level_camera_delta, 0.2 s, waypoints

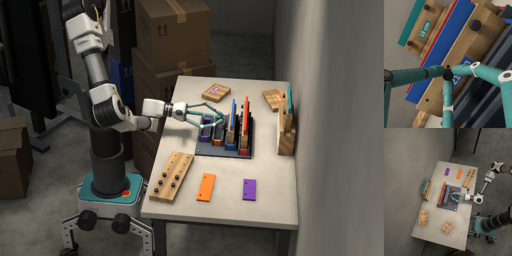R 120 1288 1935, 99 10 -11, -10 100 1, 10, tips 0 -12 199, 10 6 199, -10 6 199. Base. Camera 1381, 0 57 82, 100 0 0

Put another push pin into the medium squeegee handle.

R503500499500500500490t500513495i484490493m517490492
